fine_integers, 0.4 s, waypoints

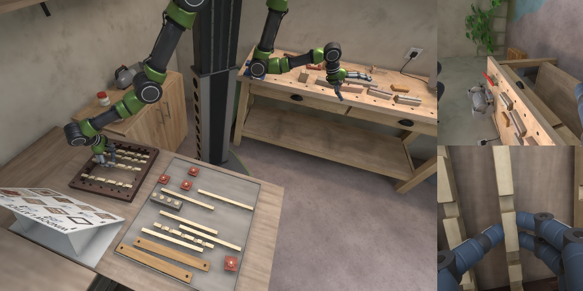R 59 -681 41, 23 4 -97, 71 -69 14, 7, tips 0 -12 144, 12 12 146, -12 12 146. L 402 520 317, 66 62 -42, -30 -28 -91, 126, tips 0 75 145, 12 -74 147, -12 -74 147. Base. Camera 835 -545 882, -56 35 -75, 49 87 4
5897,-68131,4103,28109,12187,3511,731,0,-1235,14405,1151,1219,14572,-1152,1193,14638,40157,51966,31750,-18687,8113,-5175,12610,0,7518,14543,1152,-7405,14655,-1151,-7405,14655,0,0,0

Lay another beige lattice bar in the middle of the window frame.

5913,-68168,3019,28101,12189,3503,0,0,1465,13005,1151,-1282,13172,-1151,-1384,13261,40171,51966,31744,-18699,8114,-5176,12610,0,7519,14542,1151,-7410,14652,-1152,-7410,14652,-6,-12,1
